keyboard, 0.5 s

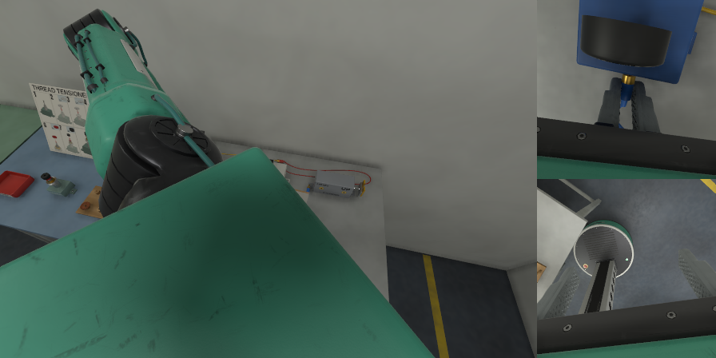R 533 250 -95, 0 100 0, 54 0 -84, 110. L -284 799 585, -13 97 19, 96 17 -22, 13. Base. Head 57 56. Camera 846, 0 83 56, 100 0 0

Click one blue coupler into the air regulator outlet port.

R> d1 s1 L> d3 f1 w12 x12
